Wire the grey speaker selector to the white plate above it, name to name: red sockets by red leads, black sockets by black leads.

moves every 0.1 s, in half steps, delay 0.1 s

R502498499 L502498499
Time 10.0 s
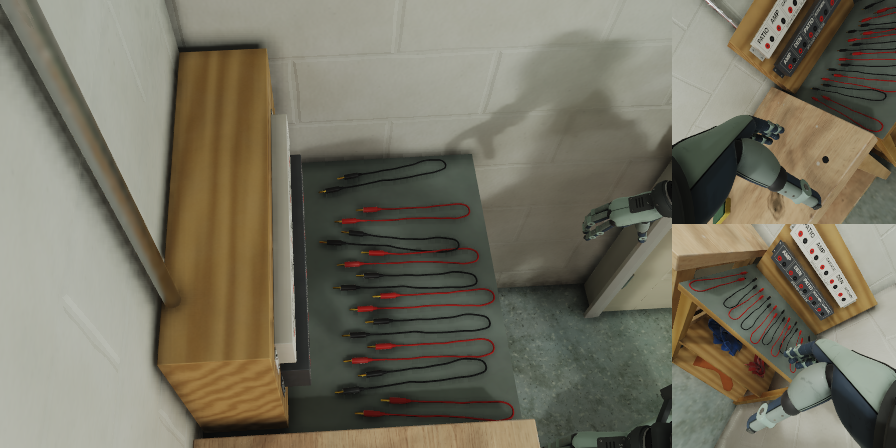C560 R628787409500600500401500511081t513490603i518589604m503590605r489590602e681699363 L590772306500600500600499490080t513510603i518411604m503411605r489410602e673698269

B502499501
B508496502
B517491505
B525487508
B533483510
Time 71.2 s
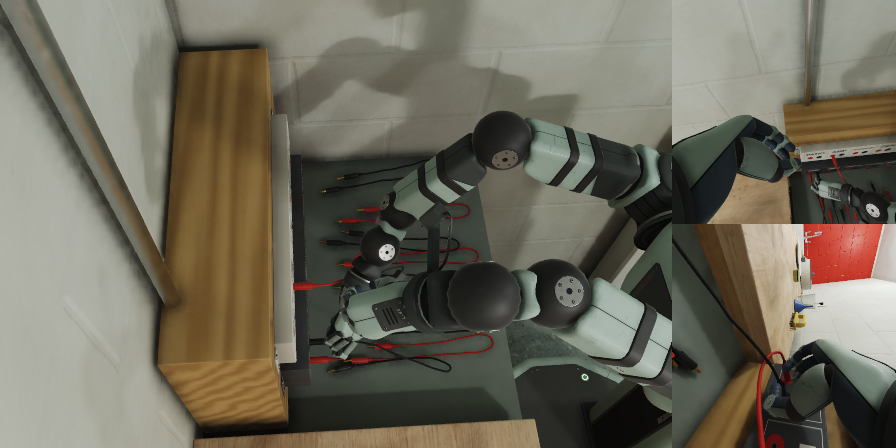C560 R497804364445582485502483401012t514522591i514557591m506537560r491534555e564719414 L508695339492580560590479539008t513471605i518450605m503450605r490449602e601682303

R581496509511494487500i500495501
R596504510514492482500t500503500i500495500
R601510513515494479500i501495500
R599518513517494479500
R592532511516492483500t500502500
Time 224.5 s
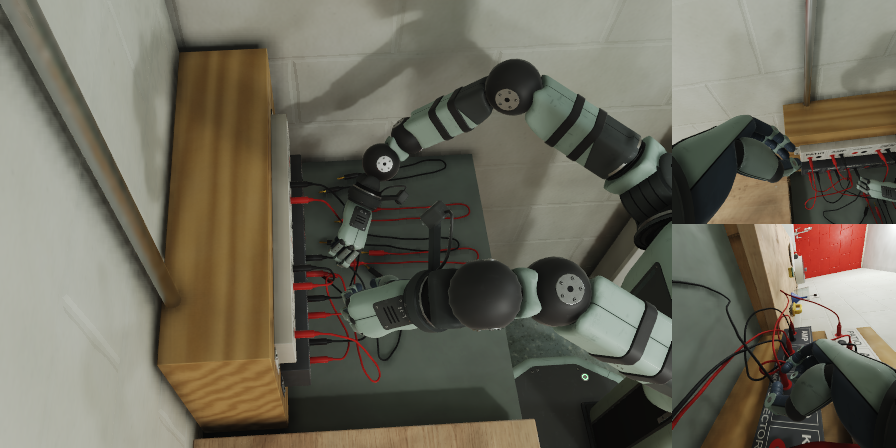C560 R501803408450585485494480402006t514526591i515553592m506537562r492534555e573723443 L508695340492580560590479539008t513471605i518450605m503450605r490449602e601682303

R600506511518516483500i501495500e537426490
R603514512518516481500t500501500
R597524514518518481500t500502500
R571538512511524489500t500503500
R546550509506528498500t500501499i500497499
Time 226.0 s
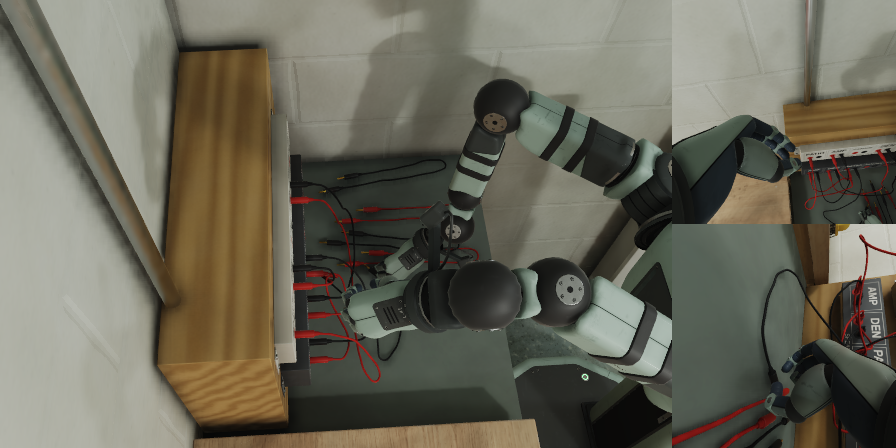C560 R523837415457584533433495426009t515524590i515555591m506537563r492534555e568729438 L508695339492580560590479539008t513471605i518450605m503450605r490449602e601682303

R484502496502500506500
hold
hold
R502498499
hold
R501506502502498499500
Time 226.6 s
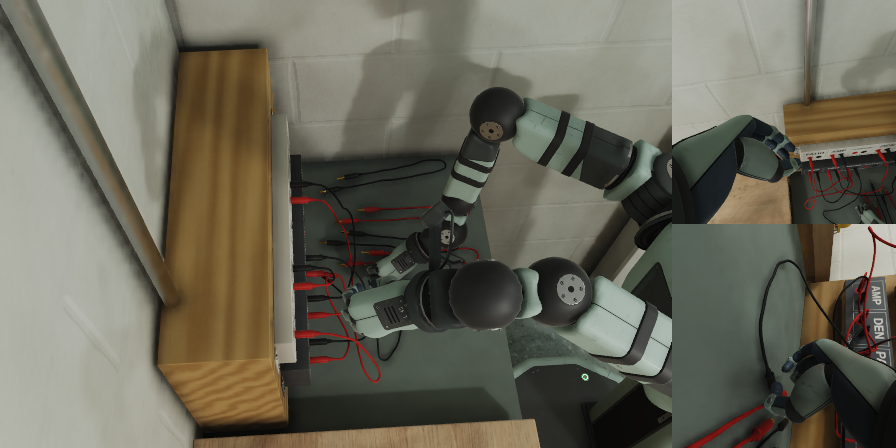C560 R520838415455583534434494425009t515524590i515555591m506537563r492534555e567732436 L508695339492580560590479539008t513471605i518450605m503450605r490449602e601682303

R499514504e500516506
R501516502500498500500e497520503
R502514501t500502500i500498500e495516497
R504510499t500505500i500495500e498512499
R502504499
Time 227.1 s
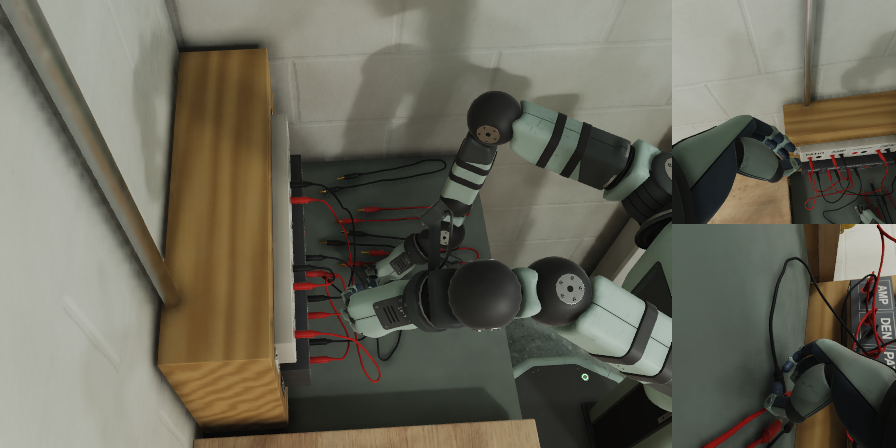C560 R519842416454583533435495424009t514524590i515555591m506537563r492534555e566735436 L508695340492580560590479539008t513471605i518450605m503450605r490449602e601682303

Ri500495500
R502504499i501495500
R502504499t501497500i500497500
Rt501500499i500497498m500500499
Rt501504498i501495497m500500497r500500498
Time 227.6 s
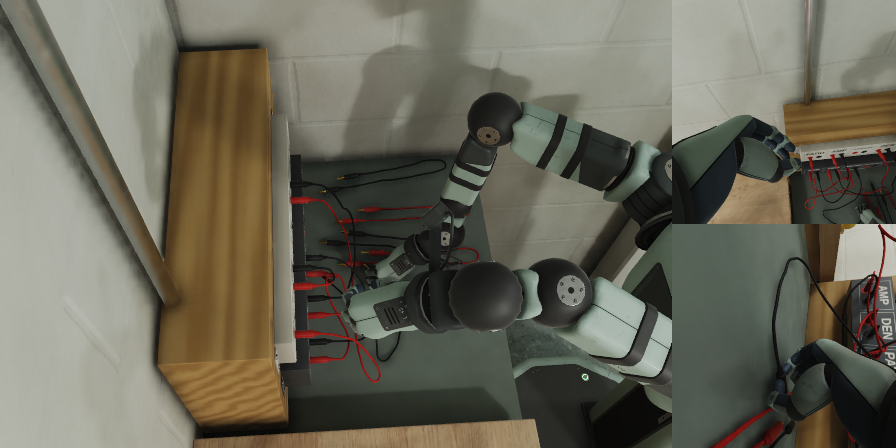C560 R519842415454582533435494424003t514528590i515550592m506537563r492534555e566735436 L508695339492580560590479539008t513471605i518450605m503450605r490449602e601682304

Rt502508497i502493496
Rm500500497r500500497
Rt502508497i501492497m500500497
Rr500500498
Rm500500497r500500498
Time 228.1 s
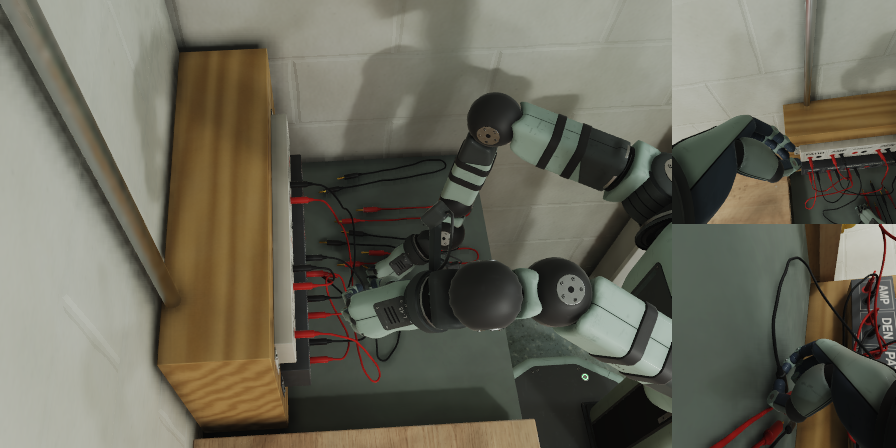C560 R519842415454582533435494424002t514528589i516549590m506537559r492534552e566735436 L508695339492580560590479539008t513471605i518450605m503450605r490449602e601682304

hold
R504502501t502510496i502491496m500500497r500500498
R506486500t502512494i502489494r500500498
R513468501499500498500i502488494m500500498r500500498
R532450502496500493500t502510496i500490495m500501498r500501498
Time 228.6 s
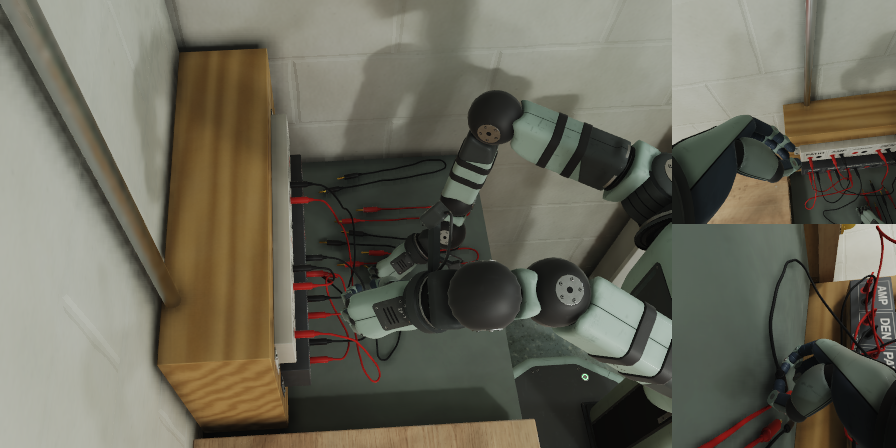C560 R520840415455583533435495424001t514529589i518548591m506537554r492534549e566734436 L508695339492580560590479539008t513471605i518450605m503450605r490449602e601682304

R557440503494498487500t502505498i498494497
R565434501493496483500
R557430497491492482500t502507497r500501499
R540430494492482486500t502508496i501492496
R522432488497470490500t502510495i502491495
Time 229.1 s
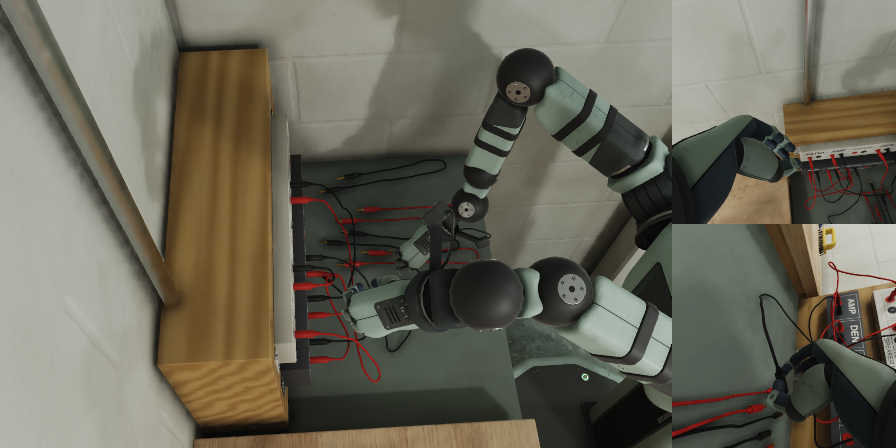C560 R534823415465590525438498421002t514528590i515548592m506538553r492535547e575715441 L508695339492580560590479539008t513471605i518450605m503450605r490449602e601682303

R510434485498466492500t502511495i502490494r500501500
R506432484498466492500t501507497i501493496
R502432483498464494500t501506497i500494497
R501434479500464494500
R498434478500466494500
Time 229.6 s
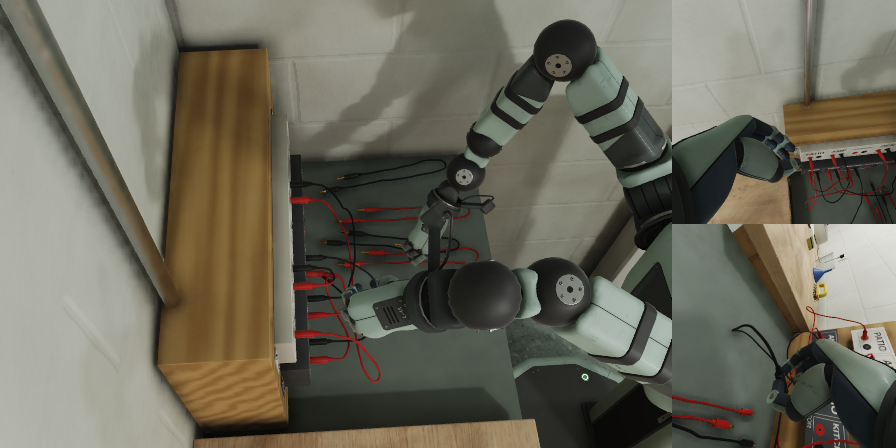C560 R535805411465593512467499406002t514528590i515548592m506538553r492536547e586699440 L508695339492580560590479539008t513471605i518450605m503450605r490449602e601682304

R493430475500468494500
R487424466499474496500
R480416458499478498500
R477412452500478500500
R472416448500478500500
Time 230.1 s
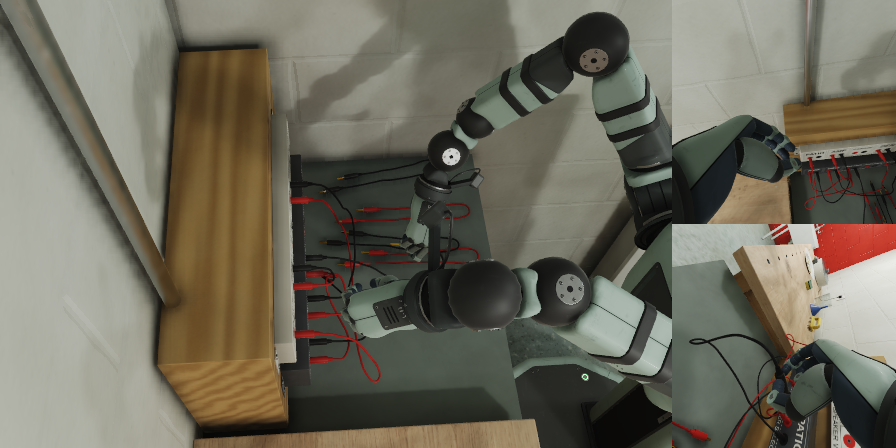C560 R531784402467594503493500400002t514528590i515548592m506538553r492536547e594689433 L508695339492580560590479539008t513471605i518450605m503450605r490449602e601682304

R464428441499482502500
R454442436496488507500
R444464430489494513500
R439486425486498516500t501508496i501493496
R436498424484502519500t501509496i502492495
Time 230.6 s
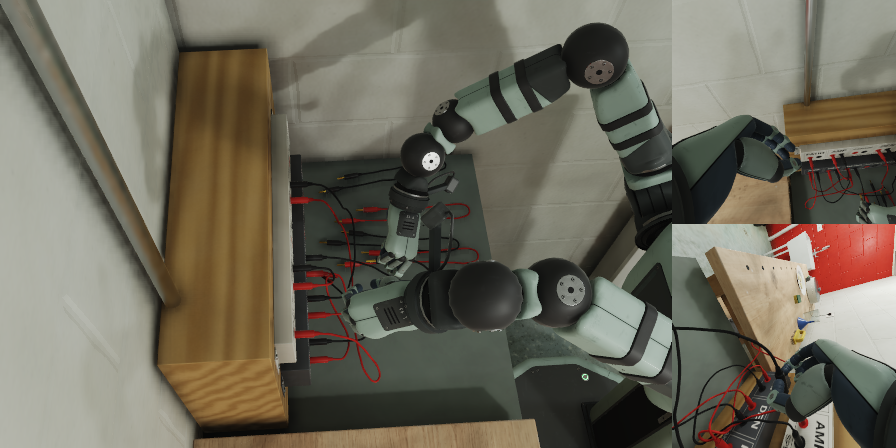C560 R518769384460592494505495400002t514528590i515548592m506538553r492536547e592688427 L508695339492580560590479539008t513471605i518450605m503450605r490449602e601682304

R437502426483502521500t501510495i502490494
R438506432484502519500t501512494i502489493
R438510440488502516500t502513493i502488492
R443518457492502510500i502487492
R450526474
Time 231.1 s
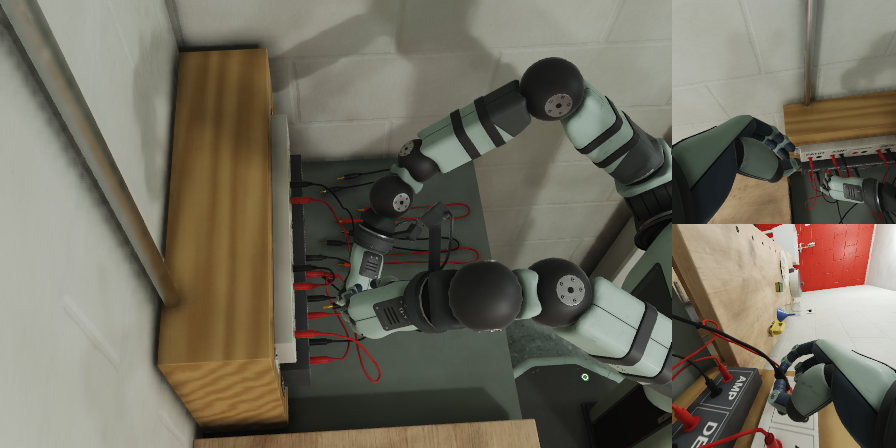C560 R499770366447583483505483402001t513529590i518548592m506538553r492536547e578698420 L508695339492580560590479539008t513471605i518450605m503450605r490449602e601682303

R462524489t503511495i500488493
R474518497t503507497i501492496r500500499
R489508499t502505498i500494497
hold
R504498499
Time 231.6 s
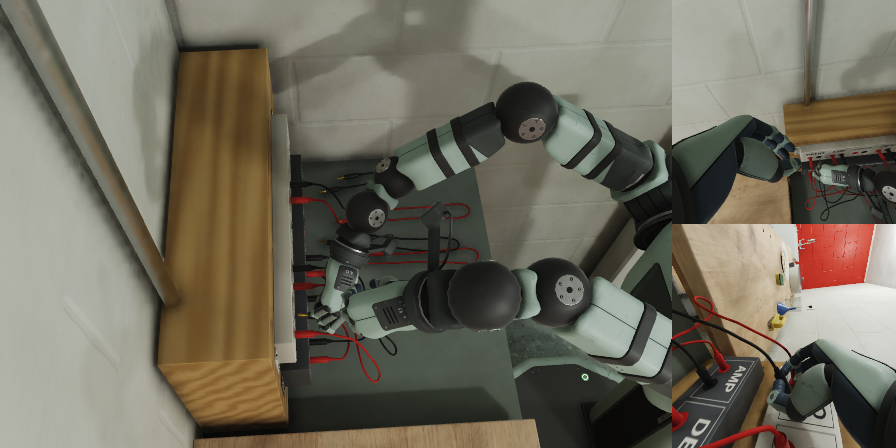C560 R491776364446582483505483402002t514528590i515548592m506538553r492536546e571707417 L508695339492580560590479539008t513471605i518450605m503450605r490449602e601682303

hold
hold
hold
hold
hold
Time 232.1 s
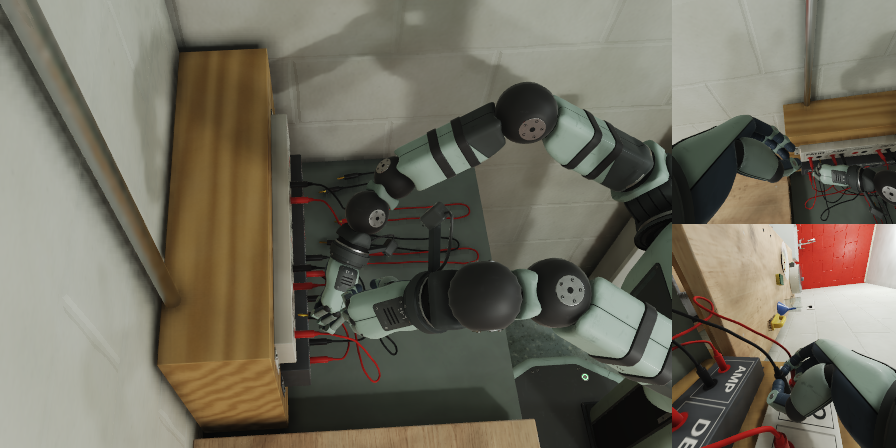C560 R491776363446582483505483402002t515528590i515548592m506538553r492536546e571707417 L508695339492580560590479539008t513471605i518450605m503450605r490449602e601682303

hold
hold
hold
hold
hold
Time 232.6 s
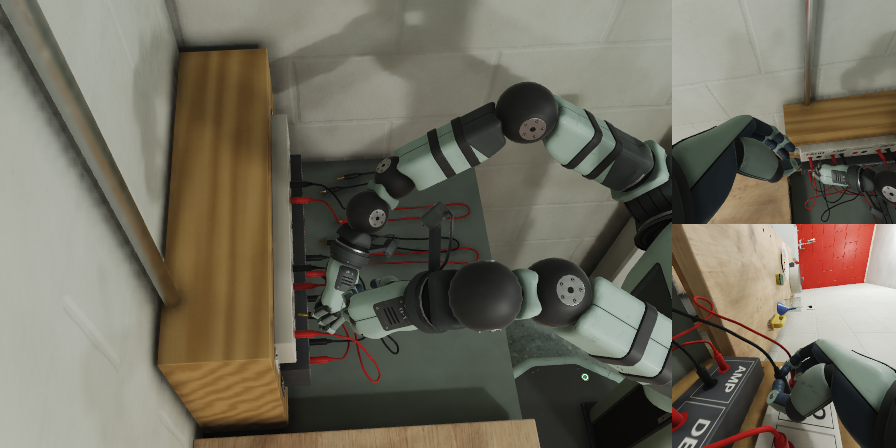C560 R491776363446582483505483402002t515528590i515548592m506538553r492536546e571707417 L508695339492580560590479539008t513471605i518450605m503450605r490449602e601682303

R502498499
R499498498
R495498497
R493498496
R493498498
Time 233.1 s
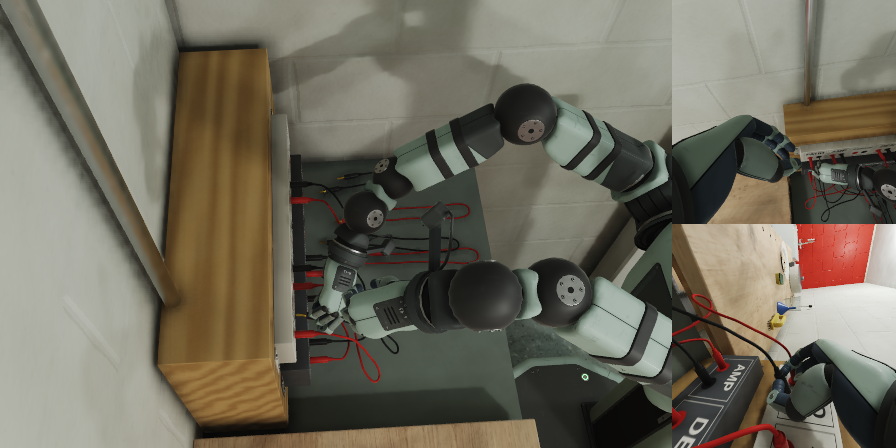C560 R489776363446582483505483402002t515528590i515548592m506538553r492536546e570708417 L508695339492580560590479539008t513471605i518450605m503450605r490449602e601682303

R494498500
Rt501508497i501493496
Rt501506497i501494496
hold
hold
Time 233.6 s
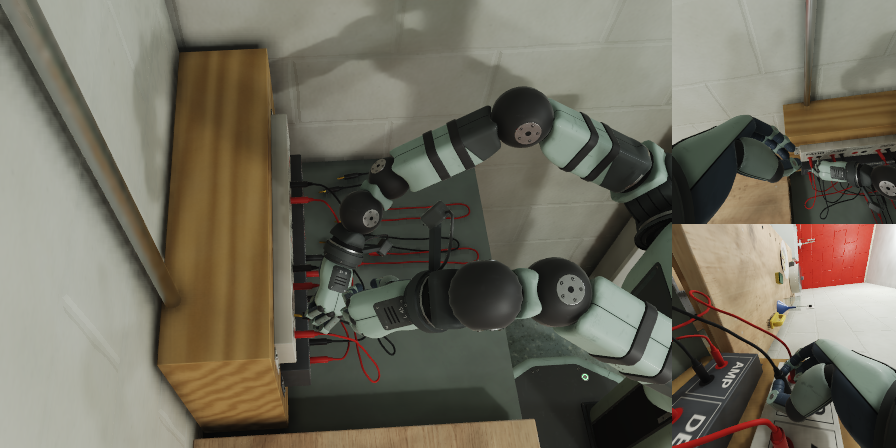C560 R488775363446582483505483402002t514528590i515548592m506538553r492536546e569709417 L508695339492580560590479539008t513471605i518450605m503450605r490449602e601682303

R498490499
R494484500
R492486500t501507497
R489494499t500508497i501492496r500500501
R487498499t500510496i502491495
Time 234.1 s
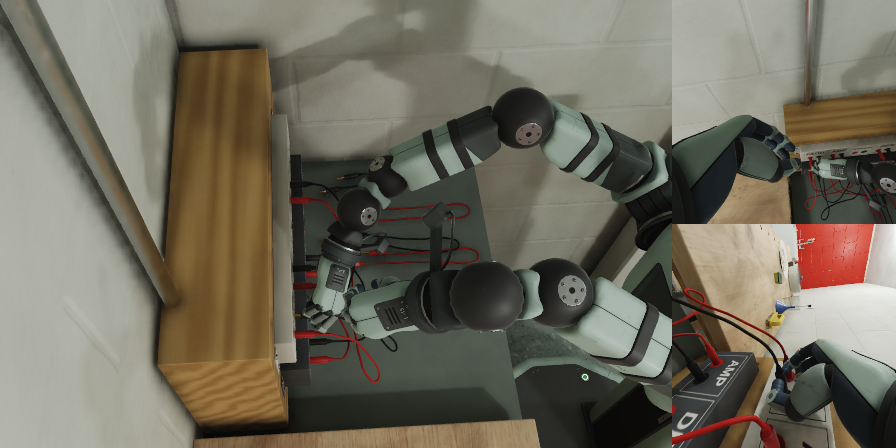C560 R487773363446582483506483402002t516528590i515548591m506538553r492536546e569710416 L508695339492579560590479539008t513471605i518450605m503450605r490449602e601682303

R490500501t500511495i502490494
Rt500512494i502489493
Rt500510496i502491495
R498498501t500503499i500497499
Rt499500500i498501500
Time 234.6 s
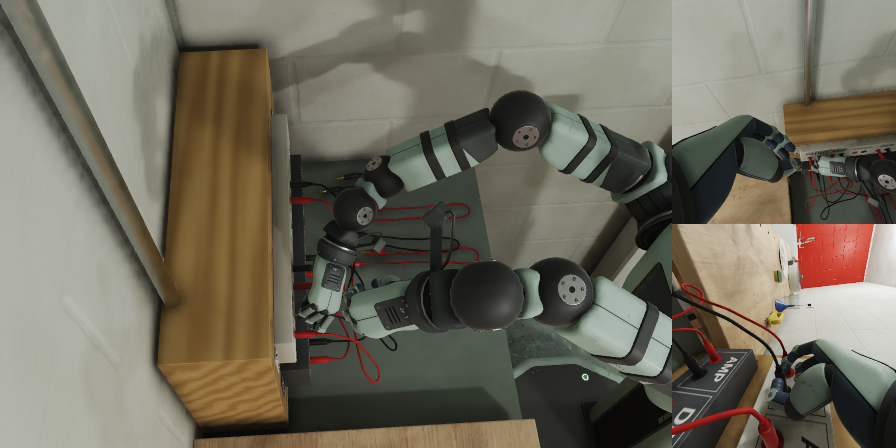C560 R485773363446582483505483402002t517528590i519547591m506538553r492536547e568711416 L508695339492580560590479539008t513471605i518450605m503450605r490449602e601682304

Rt499499500i498501500
Rt499499500i499501500
Rt500499500i500501500
R504500499t500497500i499503500
Rt499494501i498507500m500499503r500499502
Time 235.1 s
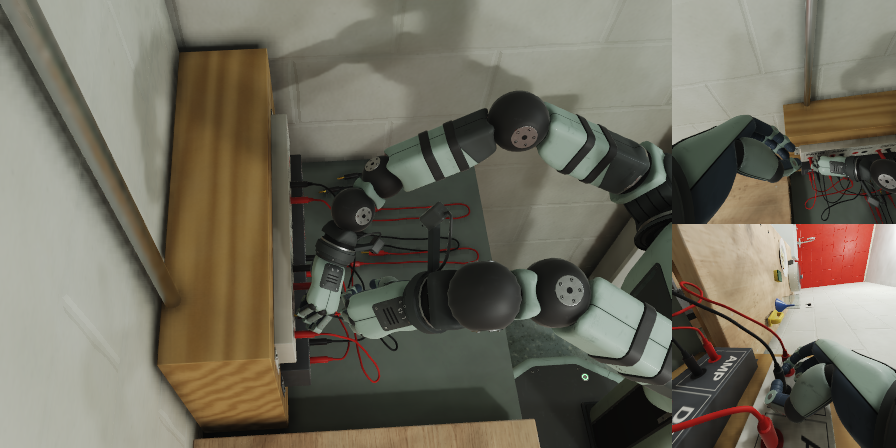C560 R485773363446582483505483402005t516526590i516549592m506538553r492536547e568711416 L508695339492580560590479539008t513471605i518450605m503450605r490449602e601682303

Rt498495500i498508500m500500505r500499504
Rt499499500i498508500m500500506r500499504
Rm499500505r500499505
Rt500502500m499500504r500499504
R505500497m500499503r500499503
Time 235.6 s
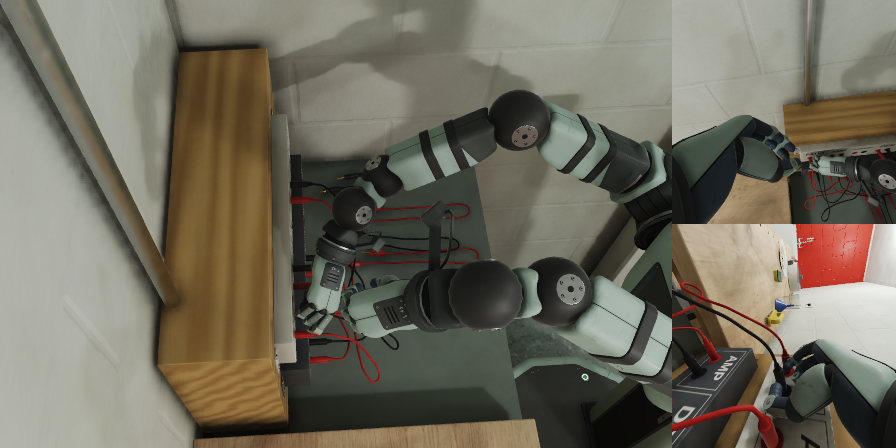C560 R485773363446582483505483402012t515523590i514558591m505537559r492535553e568711416 L508695339492580560590479539008t513471605i518450605m503450605r490449602e601682303

R512500499r500499502
R519500501t500501500
R523500502t499502500i500496501m500500501
R525498502t500501500
R518496499i501498500
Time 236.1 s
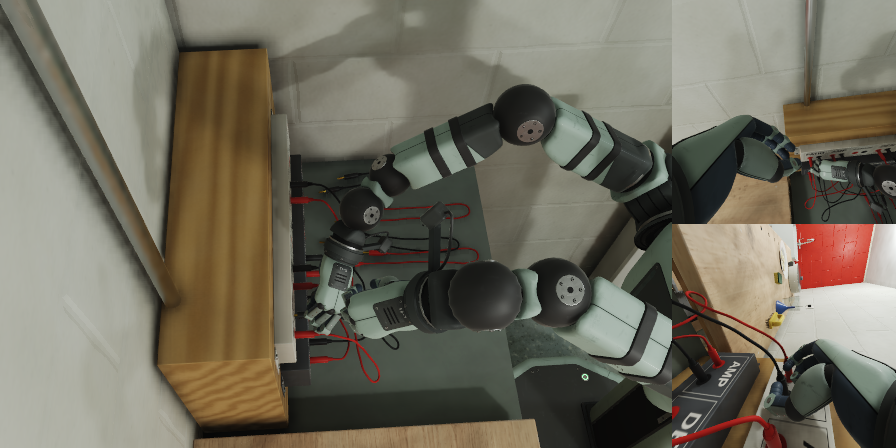C560 R489774364446582483505483402009t514525590i514557592m505536562r492533555e570708417 L508695339492580560590479539008t513471605i518450605m503450605r490449602e601682303

Rt500503499i500497498m500500499
Rt500499500i500498500m500501500
R502500499t500500499i500498499
Rt500505498i501493498m500500498r500501498
Rt500501500i500499500m500500501r500501500
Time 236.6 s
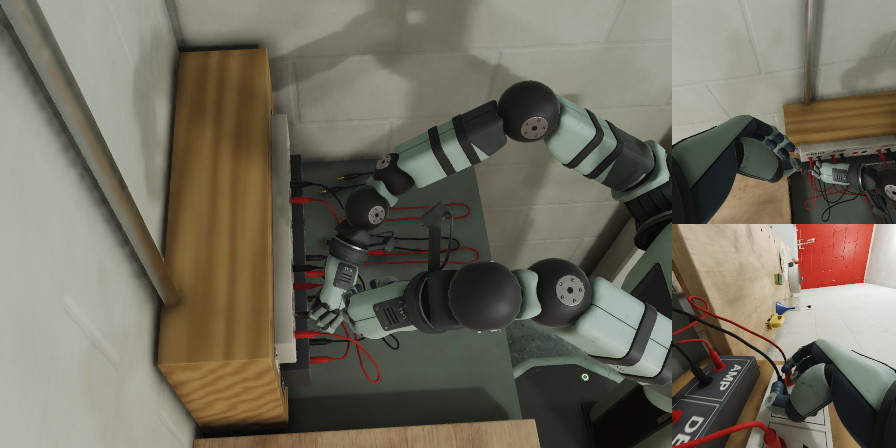C560 R490773364446582483505483402007t515525590i515553591m505537562r492534555e571707417 L508695339492580560590479539008t513471605i518450605m503450605r490449602e601682303

Rt500501501i500499501m500500501r500500501
R504500501t500501502i500497502e496508507
Rt500502501
R502500499t500504500i501495500
Rt500504500i501495500
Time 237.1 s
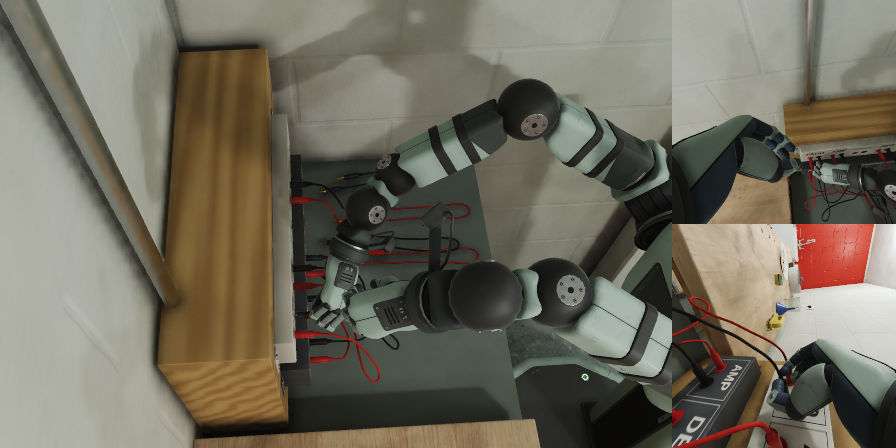C560 R490774364446582483505483402001t515529591i515548592m505537562r492534556e571707418 L508695339492580560590479539008t513471605i518450605m503450605r490449602e601682303

Rt500504500i501495499
Rt500499499i500499499
Rt501510494i502490493m500500498r500500498
Rt503519488i504482487m500500497
Rt504524483i506478481r500500497
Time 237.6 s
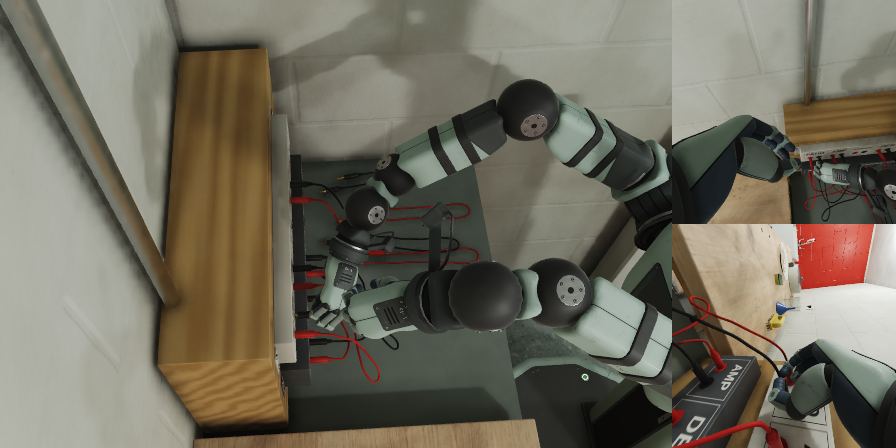C560 R490774364446582483505483402000t515531590i516545592m506537561r492534555e571707418 L508695339492580560590479539008t513471605i518450605m503450605r490449602e601682303

Rt503520487i504482486m500500497
Rt502515491i503485490r500500498
R500496500t501511494i502489493m500500497r500500498
R498494499r500500498
R491494498t501512493i502488492m500500497r500500498
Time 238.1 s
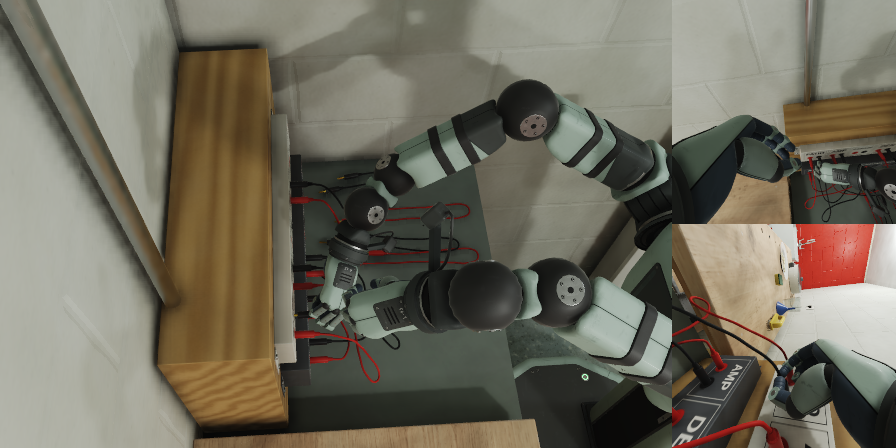C560 R490774364446582483505483402000t515532590i516544592m506537557r492534551e571707418 L508695339492580560590479539008t513471605i518450605m503450605r490449602e601682303

R485496498t502515491i503486490r500500498
R479496499t502517489i503484488m500500498r500500498
R473498501t503519488i504482487m500500498r500501498
R473498501t503521486i505481485
Rt503523484i505479483m500501498
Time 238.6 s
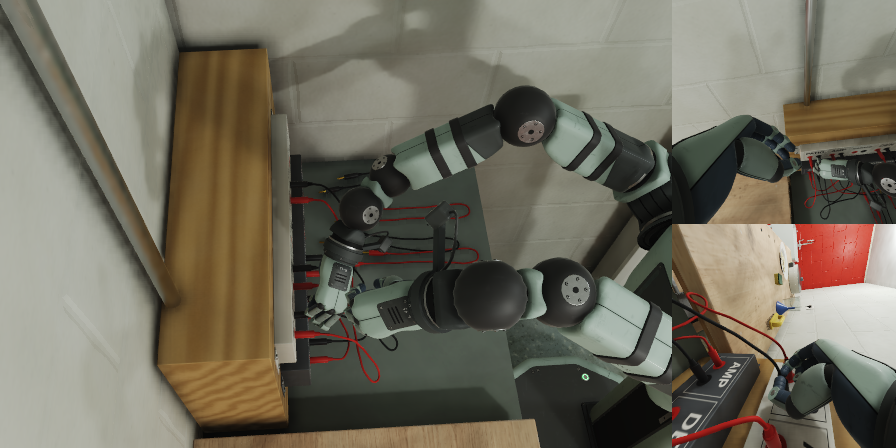C560 R488774363447583483506483402000t515532589i516544590m506537554r492534548e569710417 L509695339492579560590479539008t513471605i518450605m503450605r490449602e601683304

Rt503522485m500501499r500501499
hold
hold
hold
R482496501
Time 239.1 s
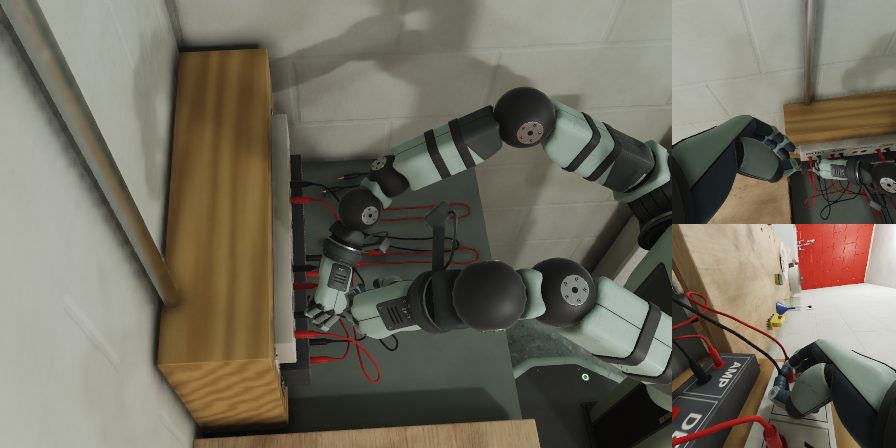C560 R488774363447583483506483402000t516532589i516544590m506538553r492536547e569711417 L509695339492580560590479539008t513471605i518450605m503450605r490449602e600683304

R482498501
hold
R482498501
hold
hold
R492498500t503521486i505480485r499501500
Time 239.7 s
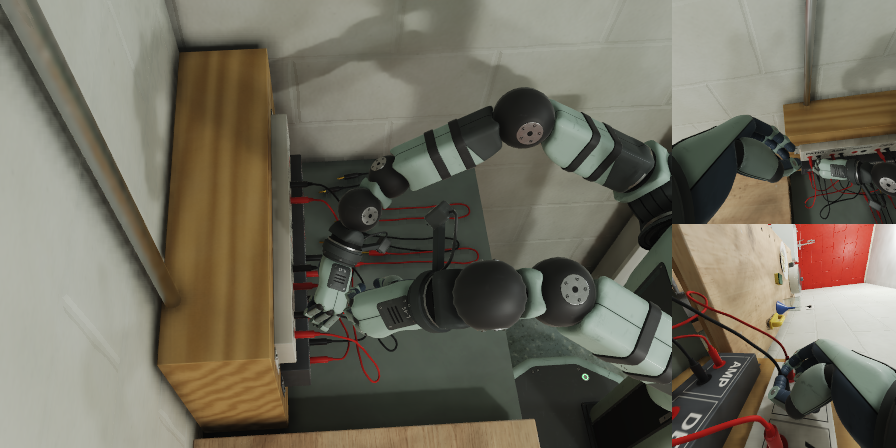C560 R488774363446583483506483402000t516532588i516544590m506538553r492536547e569711417 L509695339492580560590480539008t513471605i518450605m503450605r490449602e600683304

R498498499t502515491i503486490m500499502r500500501
R499498498t500502498i500500498m500498506r500499504
R502498499t499492502i498510501m500499505r500498508
R502494499t499491503i498512502m500500504
R506490498t499490503i498512502m500500502
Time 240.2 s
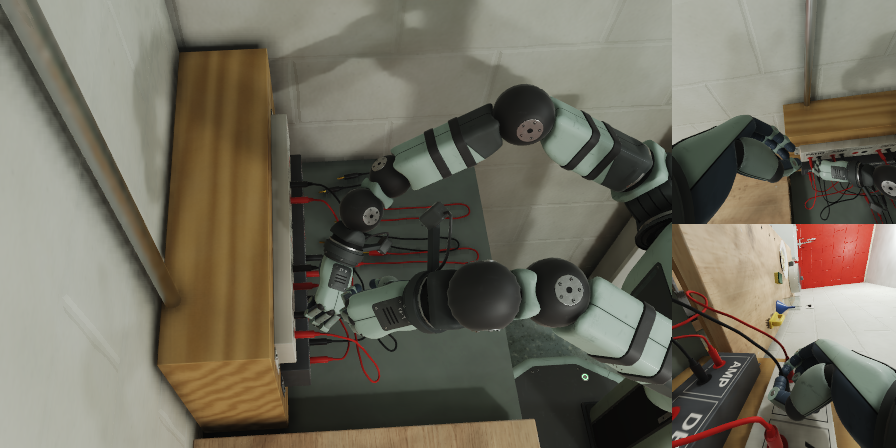C560 R488774364446582483505483402001t515529589i515549590m506536558r492534553e570709417 L508695339492580560590479539008t513471605i518450605m503450605r490449602e601682304

R519482503t499496501i499505501m500500505
R534476510t500502500i500498500
R554480523505500495500t500505499i501495500
R571490535511498487500i501495500
R584496542516498481500t500503500i500495500
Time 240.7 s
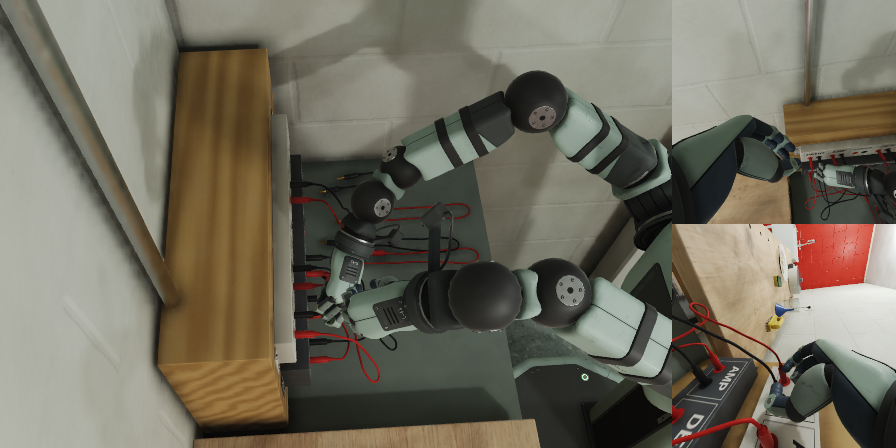C560 R495770366447583484505484401008t514525591i515554592m506536563r491534555e575702419 L508695339492580560590479539008t513471605i518450605m503450605r490449602e601682303

R588502545518498481500i500495500
R585508548518498481500i500496500
R580516553516498481500t500502500
R569534558511500487500t500503500
R558552561t500500499i500499499
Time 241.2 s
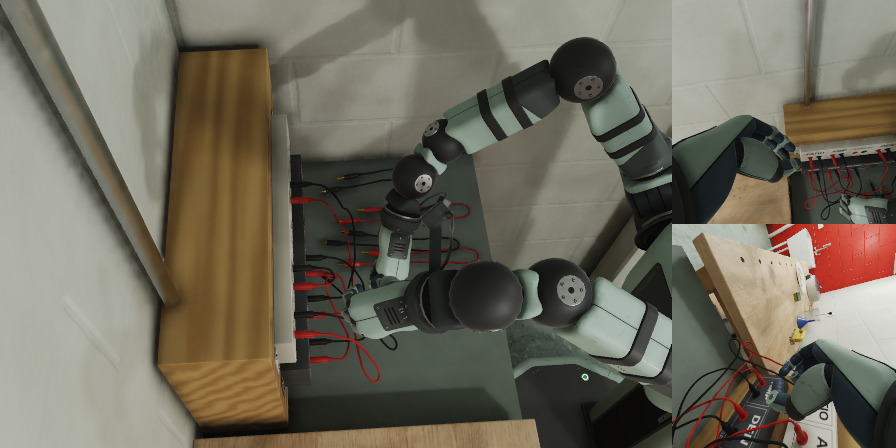C560 R518772380462593496505498400001t514528591i515548592m506536563r491534555e588689422 L508695339492580560590479539008t513471605i518450605m503450605r490449602e601682303

R544564563501502498500t501504497i501494497m500500498r500500499
R535570563t500501500i500499500m499500500r500499500e488526540
R529574563500502500500t500502499i500499499e481534544
R525576562500504500500t501507497i501495497m500500498r500500499
R518578559499506502500t500501501i500502501m500501500r500501500
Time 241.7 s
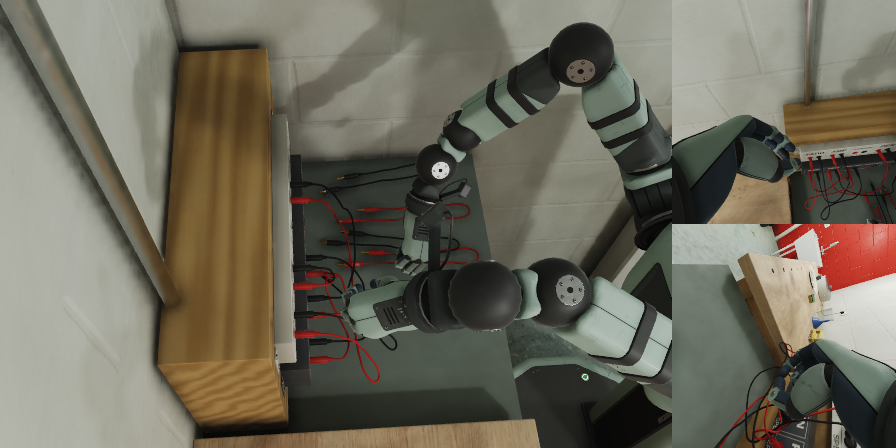C560 R530790398465594499503500400000t515531590i516546591m505536562r491533555e588693432 L508695339492580560590479539008t513471605i518450605m503450605r490449602e601682304

R513582557498506507500m500500501
R504584555498506509500r500500501
R500584554500506508500
R497584552500508508500
R497584551498508509500t500498500i500502500
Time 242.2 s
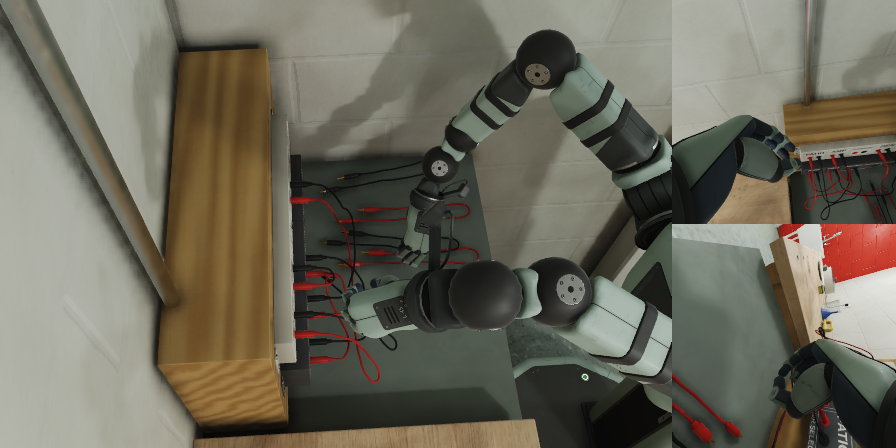C560 R532813414460592499498498400000t515532591i516547592m505536563r491534555e581709444 L508695339492580560590479539008t513471605i518450605m503450605r490449602e601682303

R493580550499506511500t500494500i499505500
R487574545499506511500i499505500
R473558532498502515500
R463538516498498517500
R464522503498498515500
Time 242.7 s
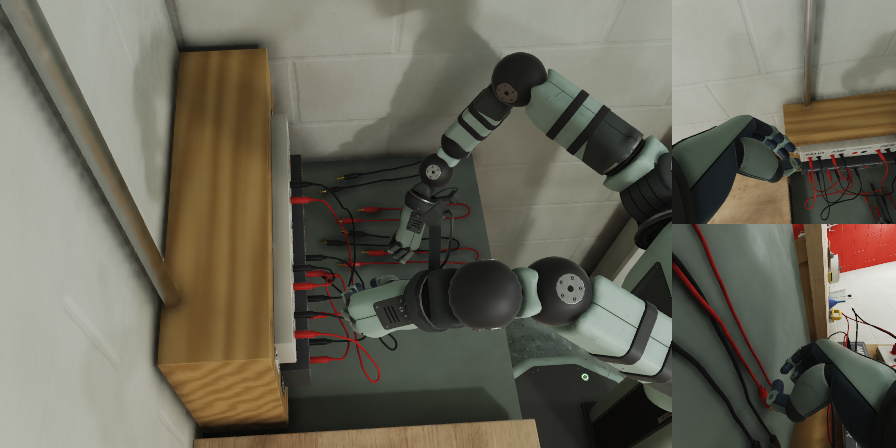C560 R528835427451587500494496400005t515527591i515552592m505536563r491534555e577731453 L508695340492580560590479539008t513471605i518450605m503450605r490449602e601682303

R470510498499498513500
R484502496500500508500
hold
hold
hold
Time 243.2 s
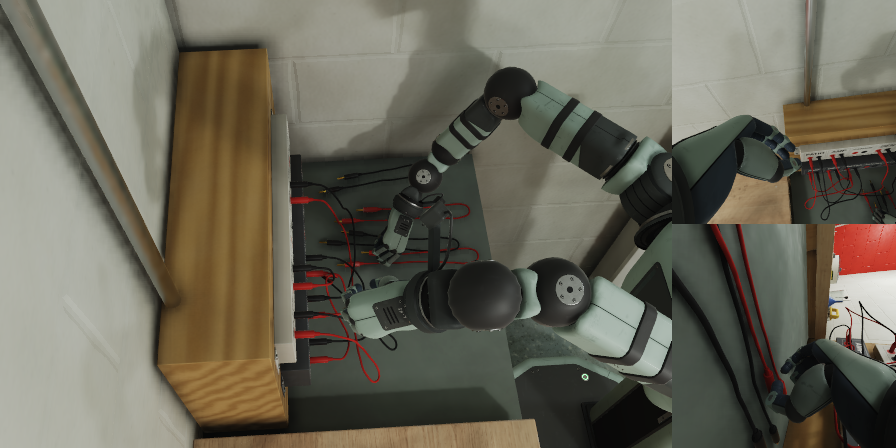C560 R521838427443582498495495400006t515526591i515553592m505536563r491534555e576738453 L508695339492580560590479539008t513471605i518450605m503450605r490449602e601682303

R502506499499496498500
R500516500499494498500
R501518498
R501514498t500502500i500498500
R501508498t500506500i501495500
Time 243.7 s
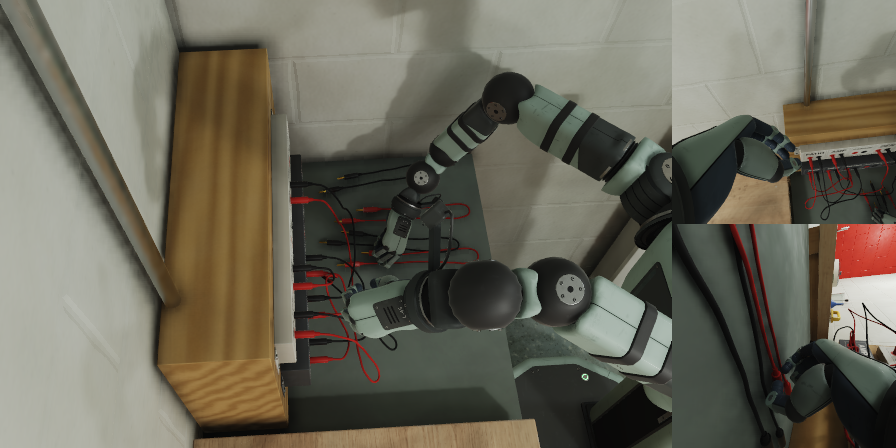C560 R521841427444583497498494400006t515526591i515553592m505536563r491534555e575742452 L508695339492580560590479539008t513471605i518450605m503450605r490449602e601682303

R503504497t500505500
Rt501501501i501495500
Rt501501499i500496498m500500499
Rt501506497i501493496m500500497r500500498
Rt502510495i502490494
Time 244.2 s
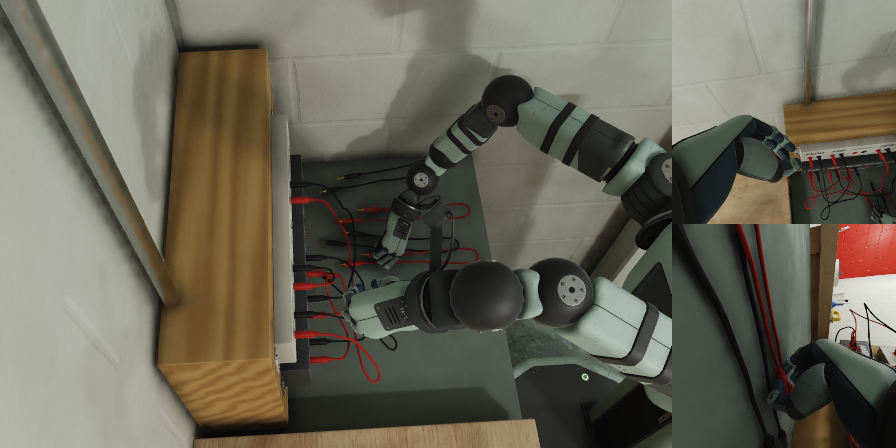C560 R520842427444583496498494400002t514529591i515550592m505536563r491534555e575743452 L508695339492580560590479539008t513471605i518450605m503450605r490449602e601682303

Rm500500497r500500497
R504504501m500500497
Rr500500498
Rm500500497r500500498
R504502501t501511495i501489494r500500498
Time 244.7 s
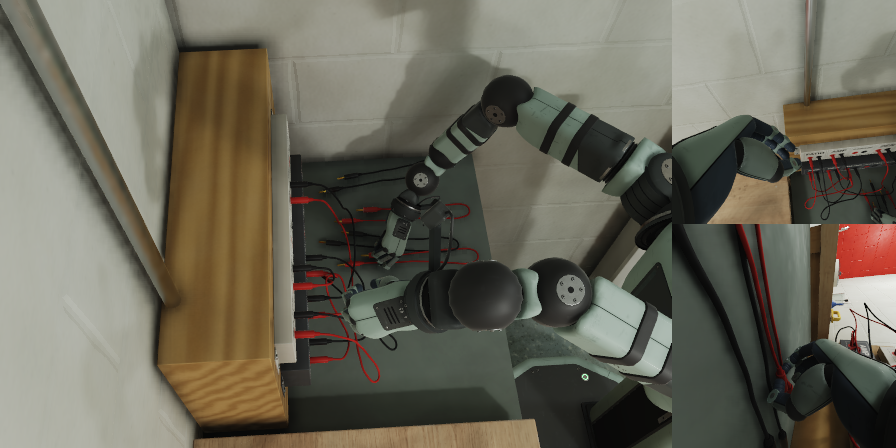C560 R520842427444582496498494400001t514529590i516549591m505536558r491534552e575743452 L508695339492580560590479539008t513471605i518450605m503450605r490449602e601682303

R504494499t502513494i502487493m500500497r500500498
R502482499t502513493r500501498
R504474501502506499500t502512494i502488493m500500498r500501498
R510472508502512499500t502508496i502492495m500501498r500501498
R520480522500514500500t501506497i500493496r500501498
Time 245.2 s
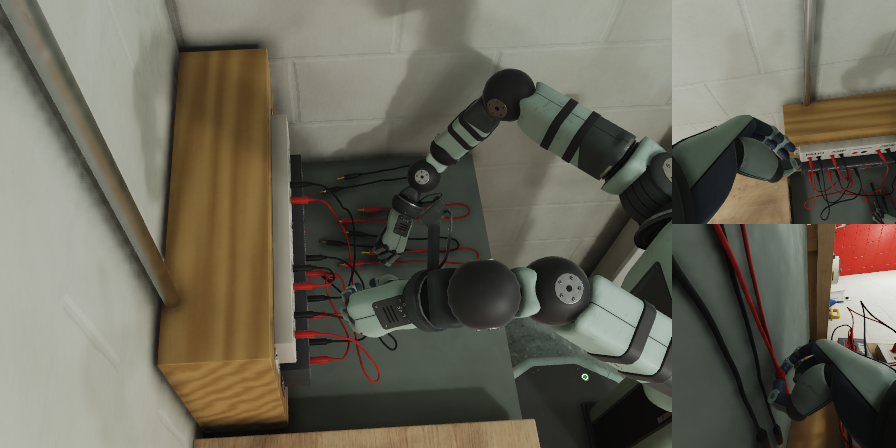C560 R521838428444583499494495400000t514530590i519548592m505537554r491535549e575739452 L508695340492580560590479539008t513471605i518450605m503450605r490449602e601682303

R527490532500514500500
R525502531r500501499
R520512522e513514517
R511518511
R505516503
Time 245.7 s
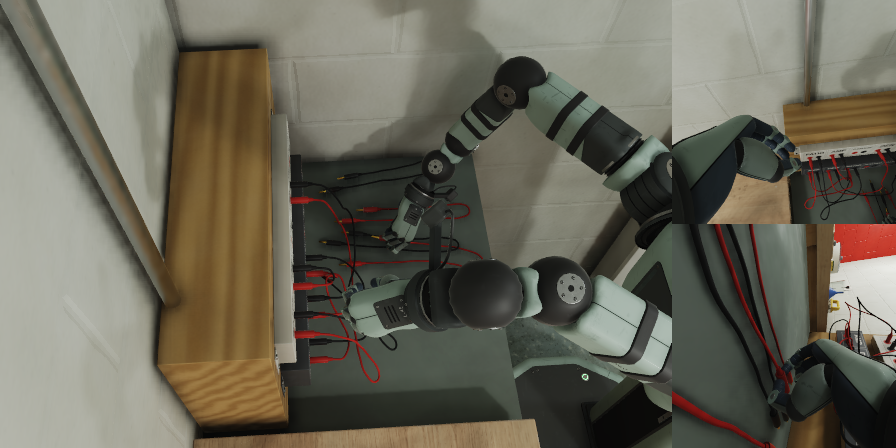C560 R526839435444583503487495401002t514529590i515549592m505537553r491536547e580737457 L508695340492580560590479539008t513471605i518450605m503450605r490449602e601682303

R503508497
Rt500505498i501495498
Rt500502499i500498499
Rt500499500i500501500
hold
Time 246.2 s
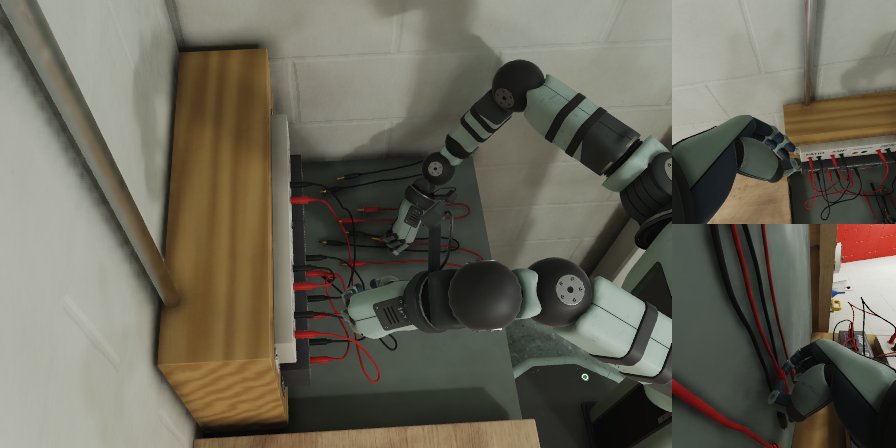C560 R527840435444583503487495401002t513529590i515549592m505537553r491536547e580739458 L508695339492580560590479539008t513471605i518450605m503450605r490449602e601682303

Rt500499500i500501500
R501498498t500499500
Rt500497500i499503500
hold
Rt501499500m500499503r500499503
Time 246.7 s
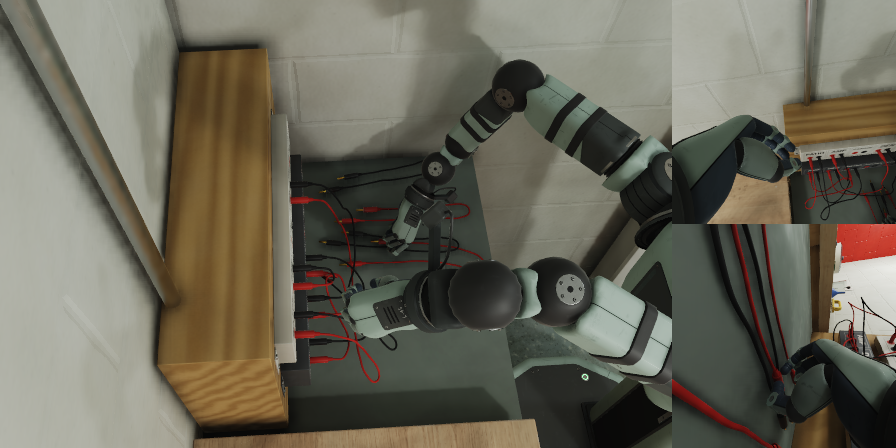C560 R527841435444583503487495401006t513526590i515552592m505537553r491536547e580739458 L508695339492580560590479539008t513471605i518450605m503450605r490449602e601682303

Ri500501499m500500505r500498505
Rm500500506r500498506
Rm500500505r500499505
Rm500500504r500500504
Rm500499503
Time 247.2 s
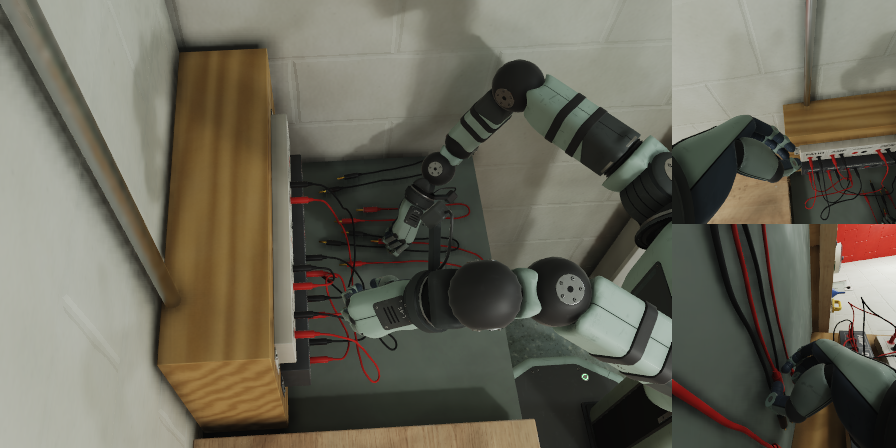C560 R527841435444583503487495401007t514525590i515554591m505537559r491534554e580739458 L508695339492580560590479539008t513471605i518450605m503450605r490449602e601682303

Rm500500502r500500501
R502492499
R502486499
R501480498
R503478497
R503484497
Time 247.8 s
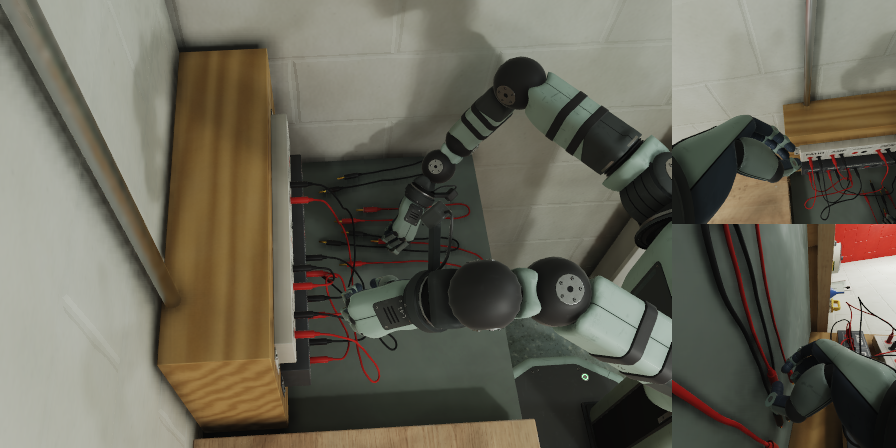C560 R527838435444583503487495401007t514526590i515554591m505536562r491534555e580737458 L508695339492580560590479539008t513471605i518450605m503450605r490449602e601682303

hold
hold
hold
R472494497501502496500t500503500i500497500
R443492497501502489500t500498500i500502500
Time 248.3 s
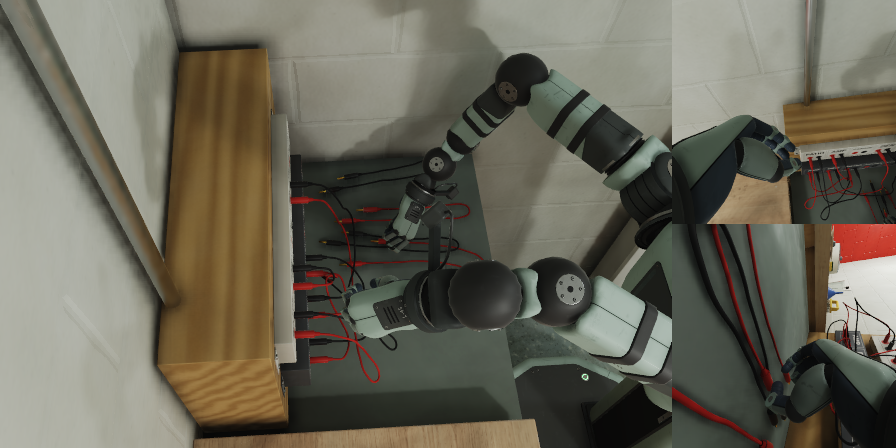C560 R526837435445583503487495401007t514526590i515554591m505536562r491534555e580735458 L508695339492580560590479539008t513471605i518450605m503450605r490449602e601682303

R422492494501502487500
R414494494501502489500
R420500494500498500500
R434506495499496513500
R451508496500496515500
